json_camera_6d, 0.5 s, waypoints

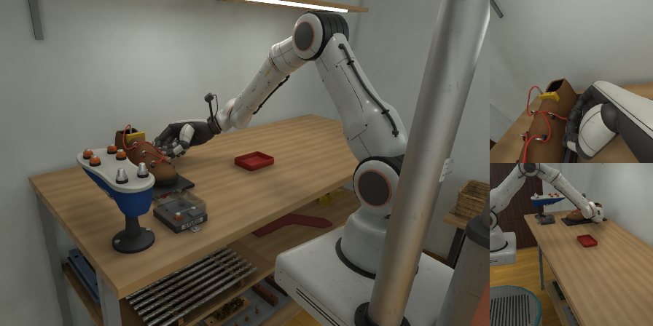R -278 -24 1075, -59 72 -36, -71 -25 66, 0, tips 25 54 155, 26 75 157, 9 62 95, -14 59 86, -31 57 77. Base. Camera 445, 4 -93 -37
{"arm": {"position": [-0.278, -0.024, 1.075], "rotation": [-0.380, -0.646, -0.662, -0.711, -0.254, 0.656], "gripper": 0.000, "thumb": [0.025, 0.054, 0.155], "index": [0.026, 0.075, 0.157], "middle": [0.009, 0.062, 0.095], "ring": [-0.014, 0.059, 0.086], "little": [-0.031, 0.057, 0.077]}, "base": [0.000, 0.000, 0.000]}

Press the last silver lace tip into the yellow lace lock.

{"arm": {"position": [-0.277, -0.047, 1.066], "rotation": [-0.486, -0.585, -0.650, -0.704, -0.179, 0.688], "gripper": 0.000, "thumb": [0.025, 0.057, 0.153], "index": [0.027, 0.072, 0.155], "middle": [0.009, 0.063, 0.096], "ring": [-0.014, 0.059, 0.086], "little": [-0.030, 0.057, 0.077]}, "base": [0.000, 0.000, 0.000]}
